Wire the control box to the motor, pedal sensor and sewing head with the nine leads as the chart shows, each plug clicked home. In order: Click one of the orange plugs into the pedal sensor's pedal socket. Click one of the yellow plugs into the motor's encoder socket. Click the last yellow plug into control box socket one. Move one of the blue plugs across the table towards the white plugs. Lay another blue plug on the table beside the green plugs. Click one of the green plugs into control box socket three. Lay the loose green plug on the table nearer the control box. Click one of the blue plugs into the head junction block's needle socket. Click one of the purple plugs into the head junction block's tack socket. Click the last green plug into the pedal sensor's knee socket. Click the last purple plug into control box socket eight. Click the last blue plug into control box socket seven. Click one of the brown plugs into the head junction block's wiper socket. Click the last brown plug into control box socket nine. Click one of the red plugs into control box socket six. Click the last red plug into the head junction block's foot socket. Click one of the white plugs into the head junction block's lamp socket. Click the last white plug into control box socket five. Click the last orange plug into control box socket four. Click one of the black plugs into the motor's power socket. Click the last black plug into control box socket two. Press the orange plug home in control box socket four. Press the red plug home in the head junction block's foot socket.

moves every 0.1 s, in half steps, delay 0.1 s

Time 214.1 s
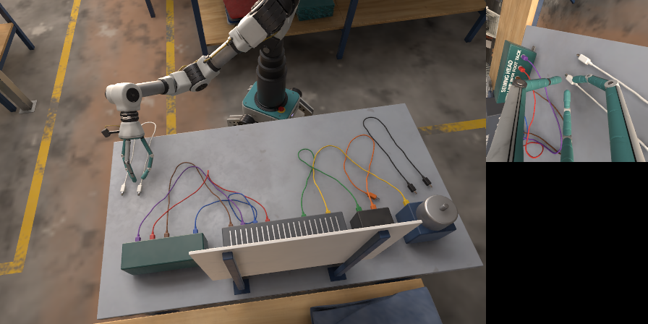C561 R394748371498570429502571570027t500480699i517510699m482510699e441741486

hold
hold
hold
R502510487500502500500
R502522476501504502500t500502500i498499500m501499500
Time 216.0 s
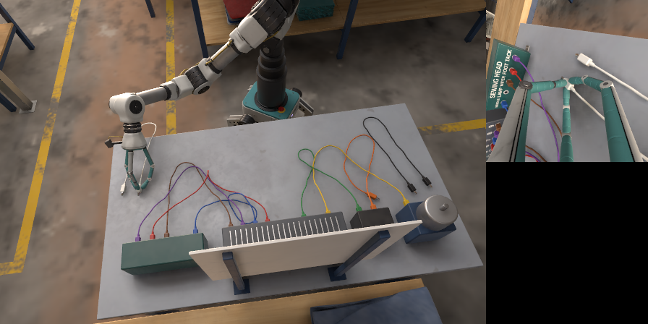C561 R394753366497571429503571571008t500493697i511504699m489505698e442742483

R543392470493492500500e482462462
R568410453493492500500i475489488m524490489e494474455
R590442436491490501500e512494449
R603468426491490501500e523508449
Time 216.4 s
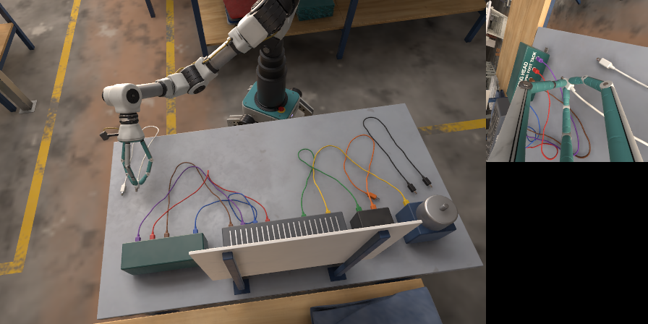C561 R400736361500568427501573568008t500493697i511505699m489505698e439737478

R609488422490490499500i475490488m525490489e531516449
R610496419490490499500e533518450
R608504420490490499500e536518451
R603512419490490499500i474491488e537518453
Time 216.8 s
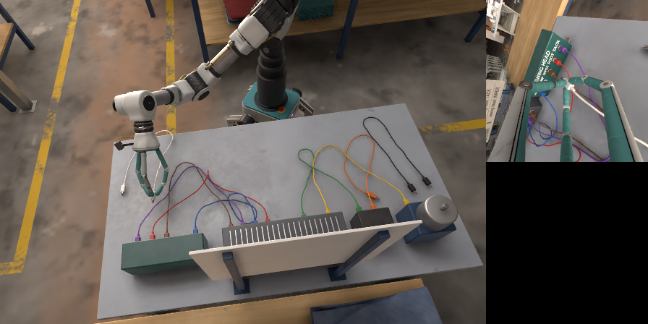C561 R418733348504565424497576564008t500493697i511505699m489505698e444739470

R591530418490490499500e541520455
R575550419490492499500
R551558433t500510496m526491488
R529554451
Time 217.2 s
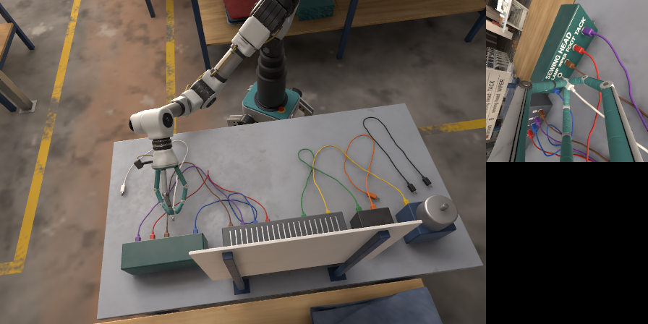C561 R434737333508560421494580560008t500493697i511505699m489505698e450742463

R511534475
R504516491t500509497i473492488m526492489
hold
hold
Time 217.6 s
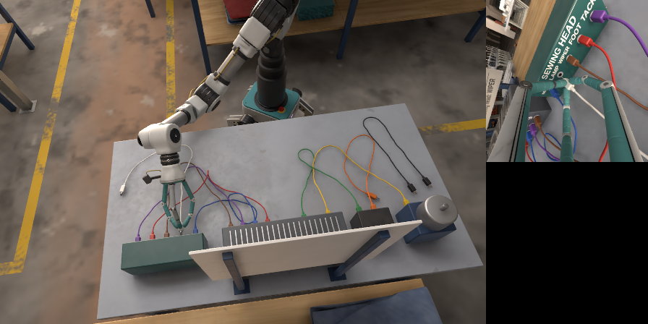C561 R438745326509559420493581559008t500493697i511505699m489506698e453744461

hold
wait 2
R499496503
R498496504
Rt500508498i473493488m526493489
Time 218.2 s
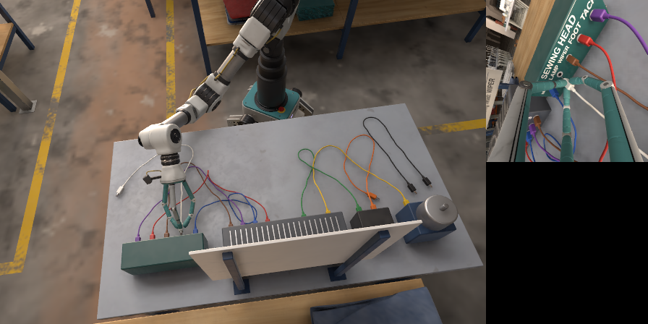C561 R438745326509559420493581559008t500493697i511505699m489506698e453744461

R499496503
hold
hold
R501494490505500501500t500507498
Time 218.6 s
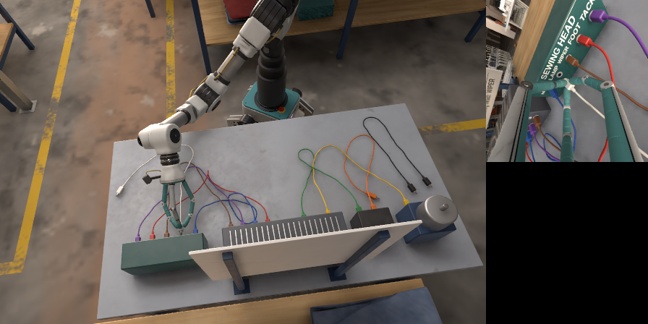C561 R438745326509559420493581559008t500494697i511506699m489506698e453744461

R505494481508498502500
R505494476508498502500i472493488
R505496481t500506498
R503496485m527493489
